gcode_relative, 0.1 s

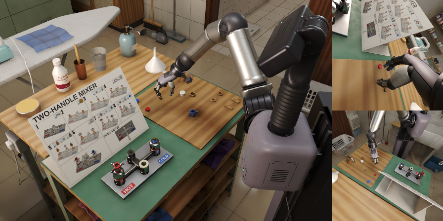R 408 -455 120, 0 1 -100, 99 12 0, 34, tips 12 16 105, 20 63 105, 5 63 105, -8 34 55. Base. Camera 302 625 1000, 7 -74 -67, -100 -9 -1

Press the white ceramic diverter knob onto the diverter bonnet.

G91 G1 X-10.7 Y-19.9 Z-3.2 A0.0 B0.0 C0.0 S34.1
